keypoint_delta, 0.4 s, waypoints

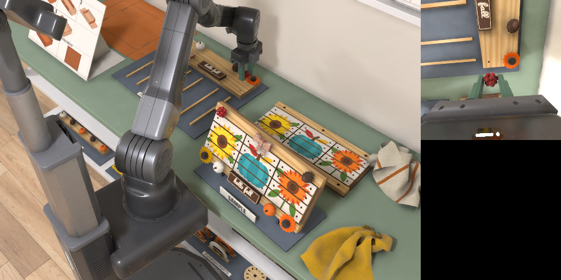R 104 1120 1360, 1 100 0, 72 -1 69, 33. Base. Camera 1229, -1 73 68, 100 2 0

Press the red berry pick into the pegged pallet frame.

R619501423524499519476500475 B500500500
